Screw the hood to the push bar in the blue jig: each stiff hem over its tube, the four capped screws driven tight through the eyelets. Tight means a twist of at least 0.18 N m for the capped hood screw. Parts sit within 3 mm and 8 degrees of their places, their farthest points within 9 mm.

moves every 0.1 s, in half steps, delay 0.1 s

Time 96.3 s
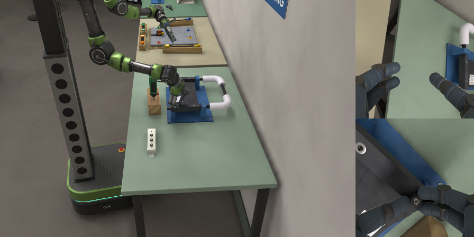C535 R499743623501600501440502420012t500485629i512513630m488514630e406665625 L492713790548579461506453412041t500530645i512471646m488471646e405651769

hold
hold
hold
hold
R498490499
R497476497
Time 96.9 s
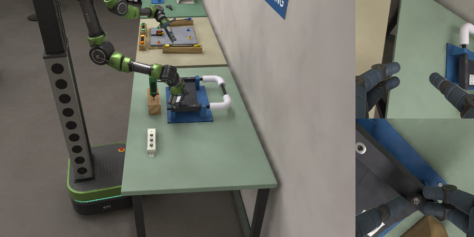C535 R499743623501600501440502420021t500481629i512519630m488518631e406665625 L492713790548579461506453412041t500530645i512471646m488471646e405651769

R491458488500502500500
R480448472500506500500
R461458443500512500500
R440478417502518501500
R430494399502520501500
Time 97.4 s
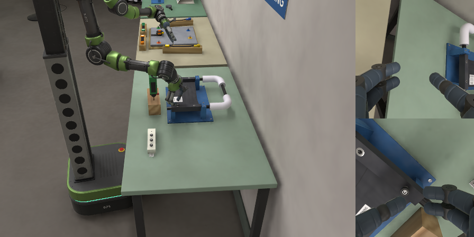C535 R495735618501600501437502422021t500481629i512519630m488518631e402665625 L492713790548579461506453412041t500530645i512471646m488471646e405651769

R424502392500522500500
R425504390499522502500
R423504390497524501500
R425506390497524501500
R426512393497522501500
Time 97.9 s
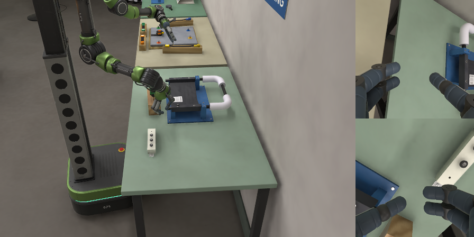C535 R479736595502600502425502434021t500481629i512519630m488518631e394666627 L492713790548579461506453412041t500530645i512471646m488471646e405651770

R432528404499520502500
R440546417499518502500
R458564440
R473572463498508499500
R487564483
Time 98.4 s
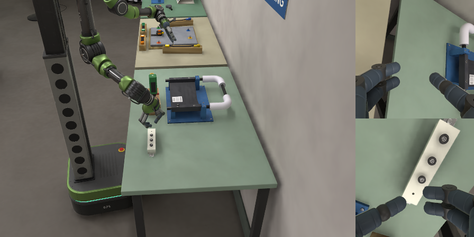C535 R467746577502600502417502444021t500481629i512519630m488518631e394666627 L492713790548579461506453412041t500530645i512471646m488471646e405651770

R494548494
L498498499
R498510499
hold
hold
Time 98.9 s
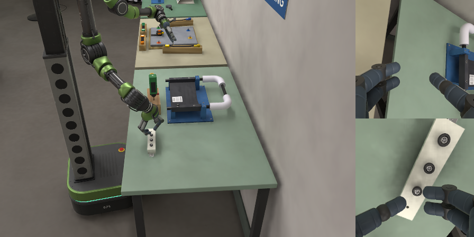C535 R466752576502600501416502445021t500481629i512519630m488518631e396666625 L492713790548579461506453412041t500530645i512471646m488471646e405651770

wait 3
R499508497
R499518497
R499526496
R499528497
R499526497
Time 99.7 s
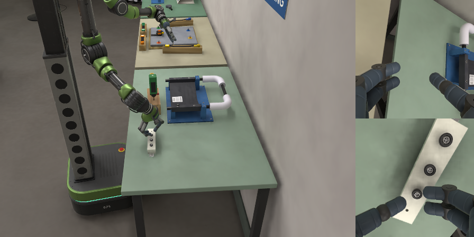C535 R466754576502600501417502445021t500481629i512519630m488518631e396666624 L492713790548579461506453412041t500530645i512471646m488471646e405651770

R498522499
hold
hold
hold
hold
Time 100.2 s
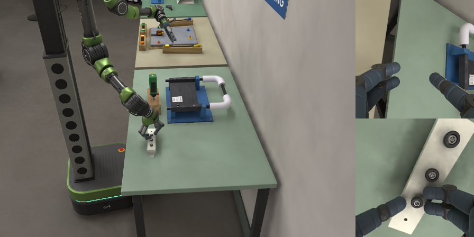C535 R466758576502600501416502445021t500481629i512519630m488518631e398666623 L492713790548579461506453412041t500530645i512471646m488471646e405651770

Rt500504500i500495500m500495500
hold
Rm500495500
Rt500504500i500495500m500495500
Rt500504500i500496500m500496500
Rt500500501i500500501m500499500
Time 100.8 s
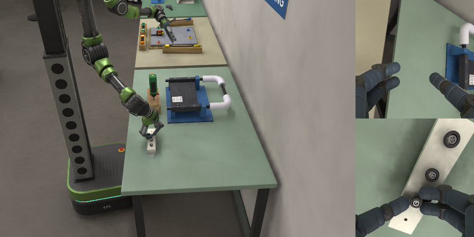C535 R466758576502600501416502445009t500486629i512512630m488512631e398666623 L492713790548579461506453412041t500530645i512471646m488471646e405651770

Rt500501499i500500499m500499499
Rt500500499
R500502500t500502499i500498499m500498499
R500504500
R498506499
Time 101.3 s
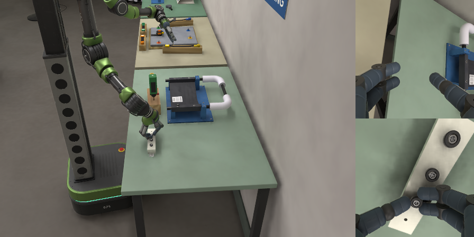C535 R466759576502600501416502445008t500487628i512511630m488512630e398666623 L492713790548579461506453412041t500530645i512471646m488471646e405651770

hold
R498500499
R498492499m500498500
R498482499
R498470499
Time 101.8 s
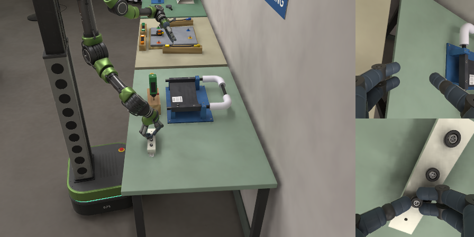C535 R466758576502600501417502445008t500487629i512511630m488512631e398666623 L492713790548579461506453412041t500530645i512471646m488471646e405651770

R498456499
R498442499
R501424503
R510404508500498500500
R529408527502494501500
